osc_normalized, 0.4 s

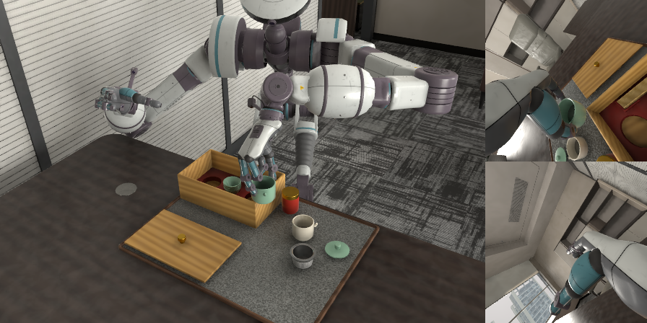R 706 -304 1149, 51 85 14, 75 -52 41, 119, tips 21 -14 152, 30 130 154, 6 130 155. L 752 54 956, 12 23 -96, -89 45 -1, 41, tips 21 -16 153, 21 -99 155, 9 -55 79. Camera 1836 263 1760, -81 -19 -55, -21 98 -4

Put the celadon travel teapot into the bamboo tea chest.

[0.000, 0.000, 0.000, 0.000, 0.000, 0.000, -1.00, 0.000, 0.000, 0.000, 0.000, 0.000, 0.000, 0.000, 0.000, 0.000, -0.295, -0.120, 0.044, 0.001, -0.005, -0.462, 0.57, 0.000, 0.000, 0.000, 0.000, 0.000, 0.000, 0.000, 0.000, 0.000]
